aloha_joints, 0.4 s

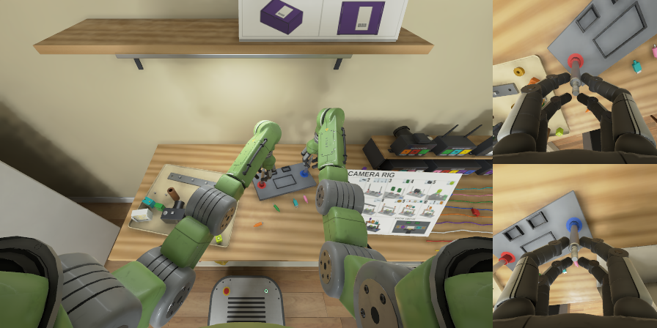R joints 11 24 48 29 133 128 -140, 617 -306 980, -1 -1 -100, -13 -99 1, 13, tips 19 -15 147, 18 14 147, -18 12 146, -18 -11 147. L joints -30 20 62 16 41 -121 136, 549 -69 980, 1 0 -100, -43 -90 -1, 14, tips 19 16 147, 18 -14 147, -18 -12 146, -18 11 146. Torso joints 787. Base. Head 0 52. Camera 110 -1 1626, 61 0 -79, 0 -100 0
[-0.522, 0.344, 1.079, 0.287, 0.713, -2.107, 2.370, 0.11, 0.019, 0.016, 0.147, 0.018, -0.014, 0.147, -0.018, -0.012, 0.146, -0.018, 0.011, 0.146, 0.194, 0.424, 0.845, 0.513, 2.326, 2.242, -2.436, 0.11, 0.019, -0.015, 0.147, 0.018, 0.014, 0.147, -0.018, 0.012, 0.146, -0.018, -0.011, 0.147, 0.787, 0.000, 0.000, 0.000, 0.001, 0.909]

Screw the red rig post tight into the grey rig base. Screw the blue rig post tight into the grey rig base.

[-0.492, 0.367, 0.982, 0.398, 0.755, -2.158, 1.560, 0.00, 0.018, -0.018, 0.126, 0.018, 0.030, 0.114, -0.018, 0.028, 0.117, -0.018, -0.030, 0.117, 0.175, 0.487, 0.697, 0.629, 2.295, 2.307, -1.663, 0.00, 0.019, 0.018, 0.127, 0.018, -0.029, 0.115, -0.018, -0.029, 0.118, -0.018, 0.030, 0.117, 0.787, 0.000, 0.000, 0.000, 0.001, 0.909]
